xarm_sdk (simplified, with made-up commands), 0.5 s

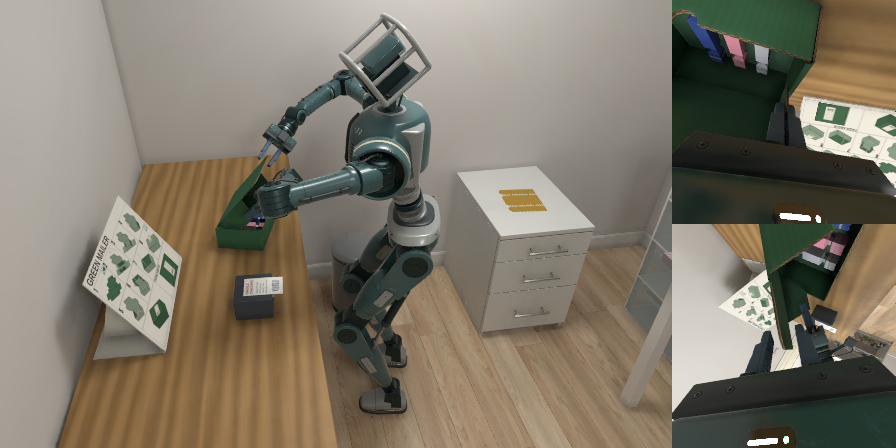R 453 -72 246, 39 79 -47, -76 -1 -65, 31. L 478 116 135, 73 0 -69, -3 100 -3, 2. Base. Camera 14 1567 1119, 10 -82 -56, -99 -11 -1
right.set_servo_cartesian([453.4, -72.5, 246.0, -125.7, 36.7, -49.8])
right.set_gripper_position(241)
left.set_servo_cartesian([478.4, 115.7, 134.7, -177.5, 46.6, -176.7])
left.set_gripper_position(18)
base.move(0.0, 0.0, 0.0)

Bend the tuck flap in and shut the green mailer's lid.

right.set_servo_cartesian([458.2, -31.5, 241.2, -129.4, 32.7, -56.9])
right.set_gripper_position(95)
left.set_servo_cartesian([478.5, 116.5, 132.3, -177.5, 45.9, -176.6])
left.set_gripper_position(24)
